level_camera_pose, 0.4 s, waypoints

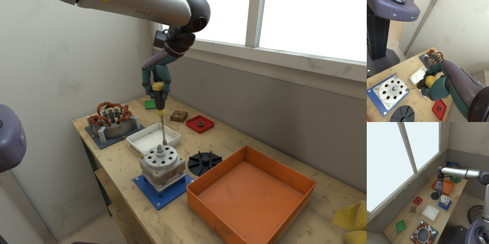R -85 238 563, 0 100 0, -88 0 48, 23, tips 15 26 124, 24 64 125, 6 66 125, -10 40 63, -21 39 57. Base. Camera 1360, -3 51 86, 100 5 0
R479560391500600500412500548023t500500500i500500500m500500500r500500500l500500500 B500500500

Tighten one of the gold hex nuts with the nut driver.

R479559391500600500419500558008t501518495i499491497m500489496r500500495l500500496
